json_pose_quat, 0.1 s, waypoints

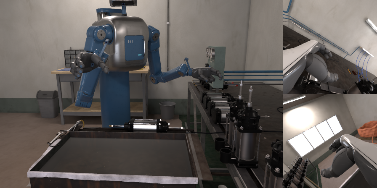R 602 -570 620, 93 -17 -31, -10 -97 23, 99, tips 22 7 177, 30 127 178, 6 127 178, -18 128 173, -39 128 155. L 616 366 461, 87 -38 -30, -43 -89 -13, 84, tips 22 -13 177, 34 -116 178, 9 -120 178, -14 -57 94, -30 -55 85. Camera 1547 -1061 749, -75 61 -24, 63 77 -2
{"right": {"position": [0.602, -0.570, 0.620], "rotation": [0.123, 0.810, 0.025, 0.573], "gripper": 0.099, "thumb": [0.022, 0.007, 0.177], "index": [0.030, 0.127, 0.178], "middle": [0.006, 0.127, 0.178], "ring": [-0.018, 0.128, 0.173], "little": [-0.039, 0.128, 0.155]}, "left": {"position": [0.616, 0.366, 0.461], "rotation": [0.081, 0.775, -0.219, 0.587], "gripper": 0.084, "thumb": [0.022, -0.013, 0.177], "index": [0.034, -0.116, 0.178], "middle": [0.009, -0.120, 0.178], "ring": [-0.014, -0.057, 0.094], "little": [-0.030, -0.055, 0.085]}}

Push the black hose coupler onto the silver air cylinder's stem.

{"right": {"position": [0.604, -0.522, 0.573], "rotation": [0.123, 0.841, 0.084, 0.519], "index": [0.030, 0.127, 0.177], "middle": [0.006, 0.126, 0.178], "ring": [-0.018, 0.127, 0.173], "little": [-0.039, 0.129, 0.155]}, "left": {"position": [0.622, 0.324, 0.434], "rotation": [0.068, 0.763, -0.332, 0.551], "gripper": 0.065, "thumb": [0.022, -0.025, 0.177], "index": [0.034, -0.108, 0.178], "middle": [0.009, -0.112, 0.178], "little": [-0.029, -0.055, 0.085]}}
